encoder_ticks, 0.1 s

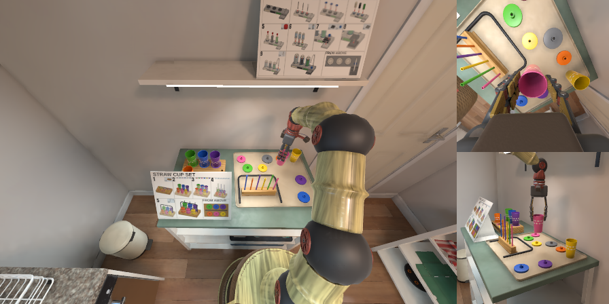R joints 12 22 25 75 0 57 -70, 669 -141 216, 0 -1 -100, 84 -54 0, 58. Torso joints 276. Base. Camera 59 190 916, 67 0 -75, 1 -100 0
2189,2299,2337,2904,2042,2696,1255,58,276,0,0,2048

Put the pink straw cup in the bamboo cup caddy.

2133,2262,2345,2938,2048,2692,1267,50,276,0,0,2048
